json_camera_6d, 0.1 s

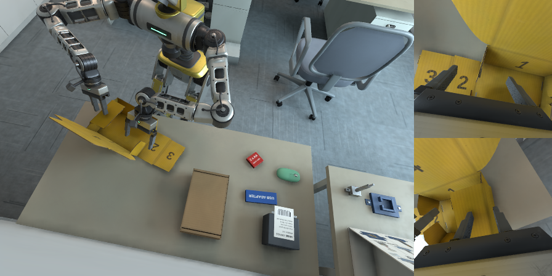R -469 -124 943, -4 80 60, -87 -32 36, 45. L -291 7 912, -31 77 56, -87 -46 15, 110. Base. Camera 916, 9 -47 -88
{"right": {"position": [-0.469, -0.124, 0.943], "rotation": [-0.484, 0.512, -0.709, -0.874, -0.325, 0.362], "gripper": 0.045}, "left": {"position": [-0.291, 0.007, 0.912], "rotation": [-0.381, 0.444, -0.811, -0.872, -0.465, 0.154], "gripper": 0.110}, "base": [0.000, 0.000, 0.000]}

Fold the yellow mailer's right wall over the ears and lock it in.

{"right": {"position": [-0.470, -0.123, 0.947], "rotation": [-0.483, 0.520, -0.705, -0.875, -0.330, 0.355], "gripper": 0.045}, "left": {"position": [-0.283, -0.012, 0.896], "rotation": [-0.499, 0.402, -0.768, -0.806, -0.541, 0.241], "gripper": 0.110}, "base": [0.000, 0.000, 0.000]}
